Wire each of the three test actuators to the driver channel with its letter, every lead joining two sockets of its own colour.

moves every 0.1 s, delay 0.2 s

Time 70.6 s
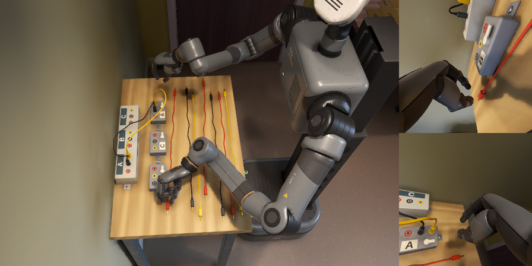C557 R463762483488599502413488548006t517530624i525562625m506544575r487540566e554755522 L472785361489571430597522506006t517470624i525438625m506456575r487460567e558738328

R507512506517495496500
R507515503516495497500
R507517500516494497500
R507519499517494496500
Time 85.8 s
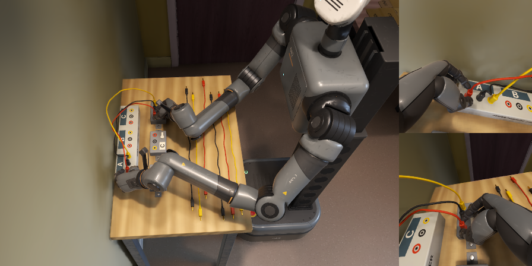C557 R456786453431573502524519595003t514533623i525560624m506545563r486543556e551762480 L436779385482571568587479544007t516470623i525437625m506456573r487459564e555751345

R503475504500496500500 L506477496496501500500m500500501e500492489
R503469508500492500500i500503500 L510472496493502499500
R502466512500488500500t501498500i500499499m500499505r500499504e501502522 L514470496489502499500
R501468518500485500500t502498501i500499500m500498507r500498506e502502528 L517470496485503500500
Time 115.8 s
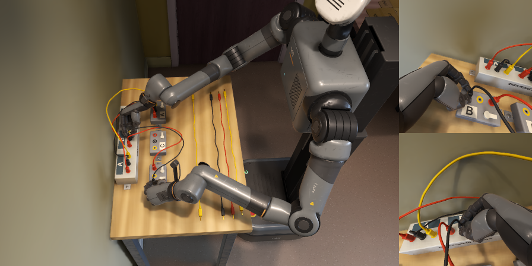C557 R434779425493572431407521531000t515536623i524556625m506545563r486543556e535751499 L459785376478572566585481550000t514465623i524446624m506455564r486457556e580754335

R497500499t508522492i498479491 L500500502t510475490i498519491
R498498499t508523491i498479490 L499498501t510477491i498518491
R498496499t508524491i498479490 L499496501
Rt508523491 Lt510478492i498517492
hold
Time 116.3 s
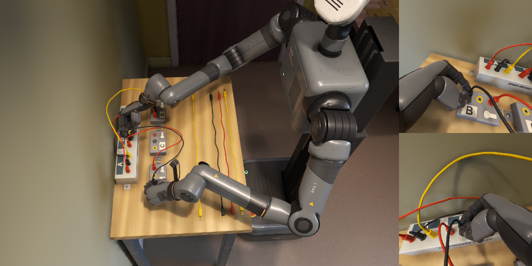C557 R433779425493572431407521531000t515536624i524556625m506545564r486543556e535751499 L460785376479572566584480550000t514465623i524445624m506455564r486457556e579754335

Ri499480491
hold
L500498501t511479492i499517493
R498502499 L500501501
R498506498t507517495i499485494 L500505501t508484495i499513495
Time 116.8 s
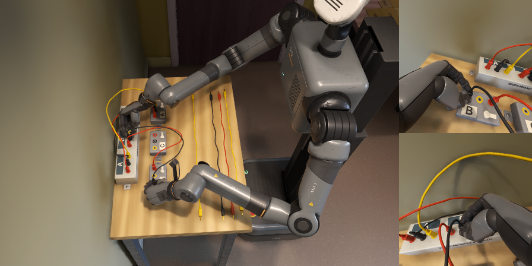C557 R433779425494573432407521531000t515536624i524556625m506545564r486543556e535751499 L460784376479573565584480550000t514465623i524445624m506455564r486457556e580754335

R498506498t502506498i499495498 L500506501t503495499i500505498
Rt500499500i500501500 Lt499501500i500500499
Ri500502500 Lt499502500i500499500
Rt500499500i500503500 Lt500502500i500499500
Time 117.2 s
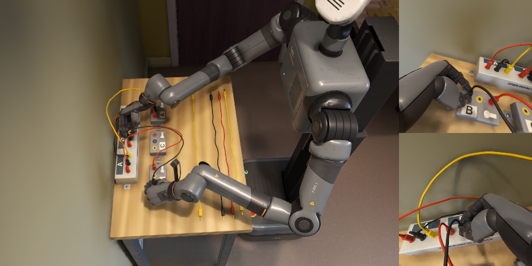C557 R433779425493572431407520531000t515534624i524556625m506545564r486543556e535751498 L460785376478572566585481550000t514465623i524444625m506455564r486457556e580754335

Rt500499500i500503500 Lt500502500i500498500
Rt501497499i500506500m500500502r500499502 Lt500503500i500497500
Rt502498499m500499505r500499505
Rt503498499i500503500m500498507 Lt501502500i500498500m500500502r500501502
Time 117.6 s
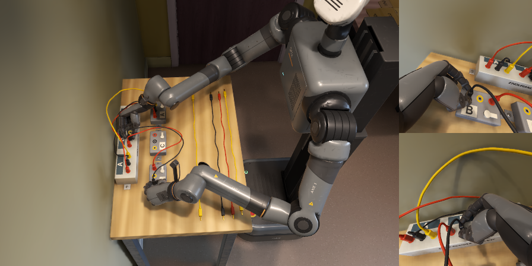C557 R433781424493572431407521531005t514531624i525559625m506545564r486543556e535751498 L460786376478572566585480550003t514468623i524442625m506455564r486457556e580754335

Rt503500500m500499508r500499505 Lt502500500i500498500m500501506r500502505
Rm500500506r500499505 L500499500m500500506r500503506
R500496501m500501504r500499505 L500496499t502499500m500500506r500502507
R501491503t501502500r500499504 L501492498i500499500m500500506r500501505
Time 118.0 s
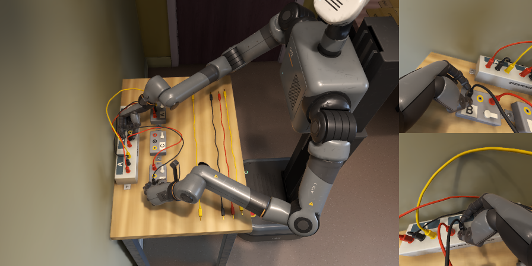C557 R433781424493572431407521531008t517528623i525563625m506543572r487542562e535751498 L460786376479572566584480550006t515470623i525439625m506456567r487458559e580754335

R503483505502500500500m500500501 L502485496498500499500r500500504
R507475505504500500500t500502500 L503478495496501499500t501500500
R512466505507499500500e494493511 L504472496493502500500
R516461504511498500500e491490511 L506471497489502499500m500500501r500500501
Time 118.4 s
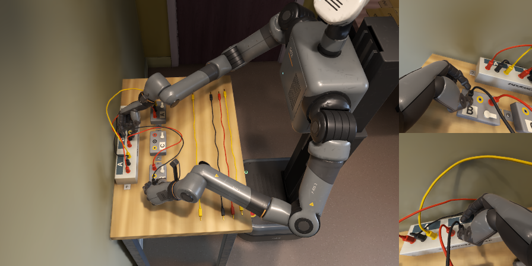C557 R433777425493573432407520531007t517530623i525563625m506544574r487540566e535751499 L460783375479573565584480550006t516469623i525438625m506456573r487460565e580753334

R520458503515497501500e488487508 L507471496486502498500
R523458502517497500500e486484505 L508473495484503498500
R526462504517497500500 L510477493483504498500
R529469507518497500500 L511479491483504498500
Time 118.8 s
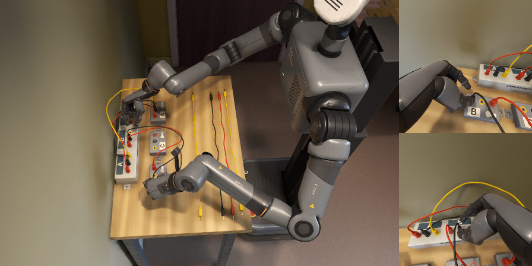C557 R441759428493584447406513532006t517531624i525563625m506544575r487540566e530745504 L463769372482584551586488550006t517469623i525438625m506456575r487460567e576747328

R532479512519497500500 L513483490483504498500
R533487517518497500500 L514488489483504498500
R532497523518497500500 L517493488482504498500
R528505528518497499500 L519497487482503498500e505484487
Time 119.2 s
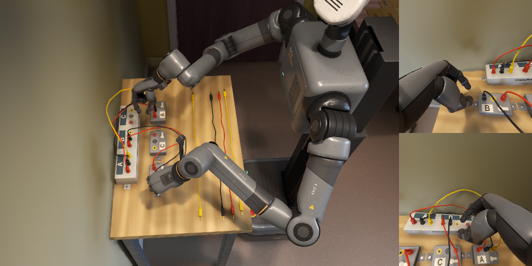C557 R454747433494595471405503531006t517531624i525563625m506544575r487540566e527741507 L469761368487595528588498547006t517469623i525438625m506456575r487460567e574740323

R520512532518497499500 L519500487483503498500
R512517535519497500500e507493525 L519501486483503498500
R505520537519497500500 L519503488483504498500
R500522538518497500500 L519506490483504498500
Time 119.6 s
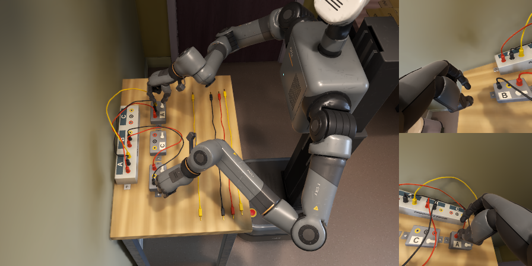C557 R464749445494600493404496527006t517531624i525562625m506544575r487540566e530740514 L476760362491599505590506543006t517469623i525438625m506456575r487460567e576735319

R501523537517497499500 L518510493483503498500
R505523535518497500500 L518514495482503498500
R513524530518497500500 L517518498482503498500
R521525525518497500500 L517520500483503498500
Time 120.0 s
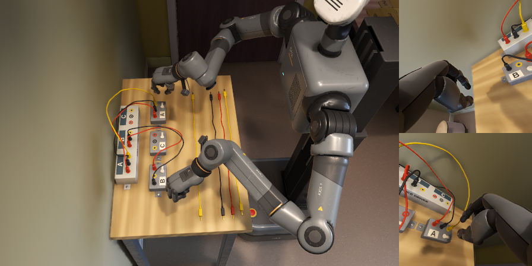C557 R465759464493597523403488520006t517531624i525562625m506544575r487540566e535737527 L485763356494597476593515535006t517469623i525438625m506456575r487460567e579731315

R528526519517497501500e512498514 L517521501483503498500
R533527515517497501500 L517521501483503498500
R535528514517498500500 L516522501483503498500
R534530511517498500500 L515523502484504498500
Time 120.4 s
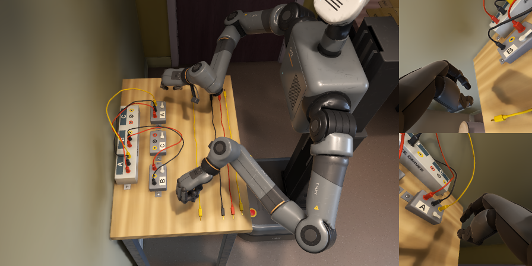C557 R473769474490589545402483512006t517531624i525562625m506544575r487540566e539736532 L492771355495589454594519527006t517469623i525438625m506456575r487460567e579732316

R530528508514498500500 L514523502486503498500
R525525506511499500500 L512521501489502498500e497507505
R517519503507499500500 L509516501494501499500
R511513501504500499500 L505511501497501500500
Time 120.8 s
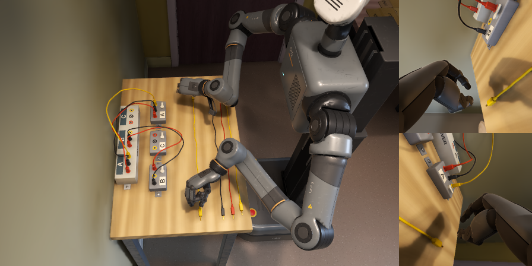C557 R487781481487575565402479503006t517531624i525562625m506544575r487540566e544739534 L499780355495575434596522517006t517469623i525438625m506456575r487460567e578736319

R505506500 L502506500
R501502500 L501502500
hold
R500500500
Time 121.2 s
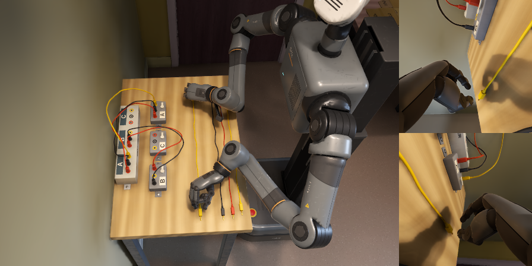C557 R493786482486570570402480501006t517531624i525562625m506544575r487540566e546742533 L502785355494571429596522514006t517469623i525438625m506456575r487460567e578738320

hold
hold
R501499500
hold
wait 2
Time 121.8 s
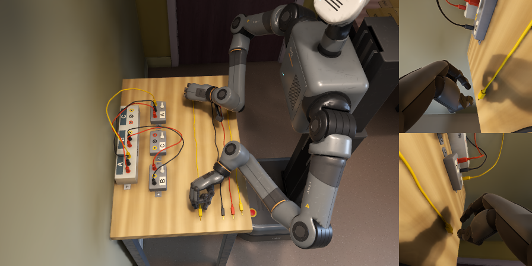C557 R493786482487570570402480502006t517531624i525562625m506544575r487540566e546742533 L502785355494571430596522514006t517469623i525438625m506456575r487460567e578738320

R501505501e499499500 L500506500
R502511501e500501499 L500512500
R501515500500501500500e501504497 L500515500
R501516500 L500515500
R501513500 L500513500
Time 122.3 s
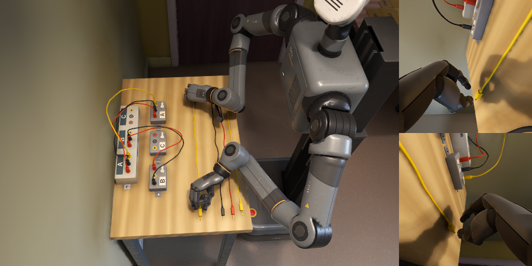C557 R494789482487570570402480502006t517531624i525562625m506544575r487540566e546742533 L502788355494571430597522514006t517469623i525438625m506456575r487460567e578739320

R500509499 L501509500
L501504500
R500502501
hold
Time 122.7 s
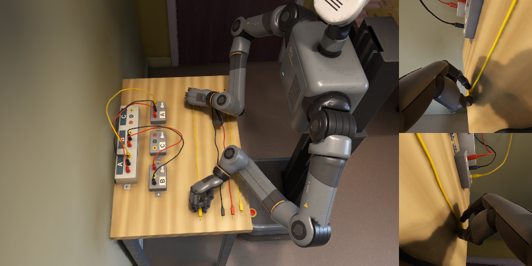C557 R494794482487570570402480502006t516531623i525562625m506544575r487540566e546744531 L502793355494571429596522514005t516468623i525438625m506456575r487460567e578740322

Rt501504500i499495500 Lt501497501i499504500
hold
Rt501504500i499494500 Li499504500
Rt500504500i499492499 Lt501495500i499506500
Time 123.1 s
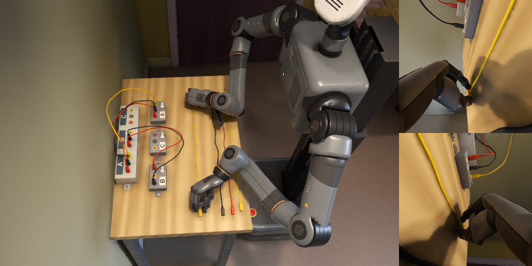C557 R494794482487570570402479502003t516533623i525561626m506544575r487540566e546744532 L502793356494571430596522514003t515467624i525440625m506456575r487460567e578740322

Rt500499500i499492499 L500502499t501494500
Rt501504499i499492497 Lt501498499i500502499
Rt502510497i499488495m500500497r500500497 Lt502493498i500507497m500500499r500500499
Rt503516495i499485493 Lt502488496i499512495m500500497r500500497
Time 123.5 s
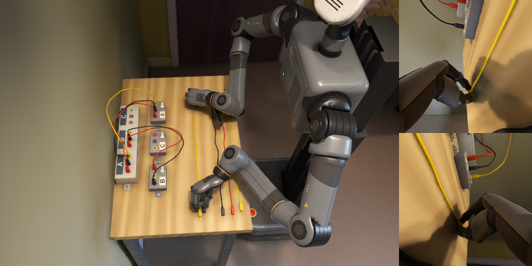C557 R494794482487570570402479502001t516534624i524558626m506544575r487540566e546744532 L501793356494571430596523514000t516465624i524441626m506456575r487460567e578741322

Rt502515495m500500497r500500497 Lt502485495i499516494
Ri499484494m500500497r500500497 Lm500500497r500500497
Rm500500497r500500497 Lm500500497r500500497
Rt504513496m500500497 Lt504487496m500500497r500500497
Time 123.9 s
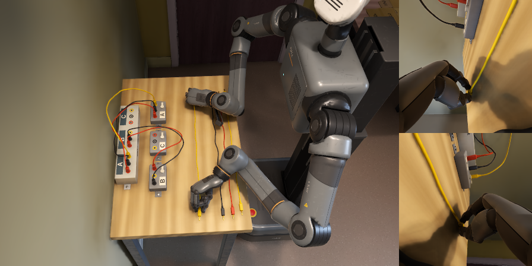C557 R494794482487570570402479502000t515537623i524557625m506544571r487540563e546744532 L501793356494571430596523514000t515462623i525441625m506456572r487460564e578741322

Rm500500497r500500497 Lm500500497r500500497
Li499516494m500500497r500500497
Rm500500497r500501497
R501499500499500499500t505514496i499483493m500500497 L501499499501500499500i499517493m500500497r500499497
R500493498497500499500 L500493500503500499500
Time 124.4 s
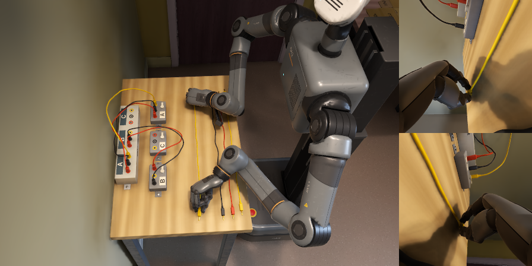C557 R494794482487570570402479502000t515537623i524557626m506544567r487540559e546744532 L501793356494571430596523514000t514462623i525441625m506456568r487460560e578741322

R499482495494501500500t505512496i499485494m500501498r500501499 L498483503506500499500t505488496i499515494m500500497
R497472491491501500500t504508498i499491497r500501499 L495474506509500499500t504492498i499510497m500499498r500499499
R494464486487500500500t504506498i499492497e495492504 L492467509513499499500t504494498i499508497r500498499e497488492
R491458482484501500500t504507498r500501500e493492501 L489463511516499499500r500499500e495487493
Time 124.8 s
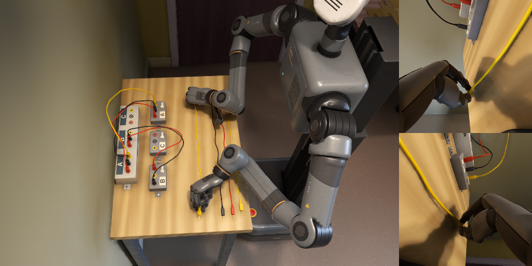C557 R493789480488575565402480505000t515536623i524557625m506544564r487542557e547743533 L501789357494575435597521516000t514463623i524443625m506456565r487459557e579738320

R488456479483501500500e492496497 L486463513517500499500t504493498
R485458478483501501500e490499493 L485466513517500500500
R483463479484501501500e489500490 L486471512517498502500
R481469480485502500500e488500488 L488477511516497504500
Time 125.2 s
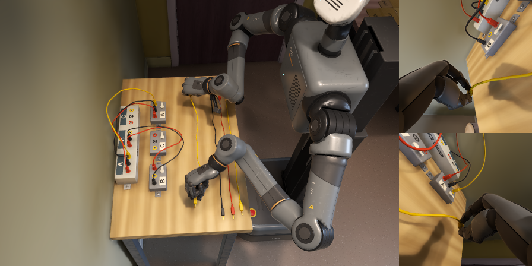C557 R489771471489588546402482510000t516535623i524557625m506545564r486543557e543740532 L496773362496589454597515520000t515465624i524443625m506455564r486457557e577734317

R479474482487501500500e488500487 L491483510514496507500
R478478484488501500500e490501488 L493488509513494509500
R479482486489501500500e490501488 L496490509512492511500
R480484487489501501500e491500489 L498491508511491511500
